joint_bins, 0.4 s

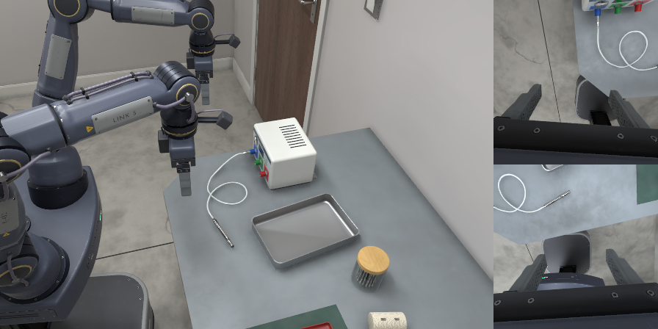R joints -29 21 -1 79 -17 90 27, 436 -99 296, 0 0 -100, 5 -100 0, 86. L joints -1 20 1 76 -20 84 4, 488 292 248, 1 0 -100, 1 -100 0, 97. Torso joints 451. Camera 483 -773 952, 9 72 -68, 99 -10 3

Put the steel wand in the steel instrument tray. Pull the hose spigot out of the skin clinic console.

144 143 140 138 122 103 47 93 125 150 124 142 123 78 158 79 128
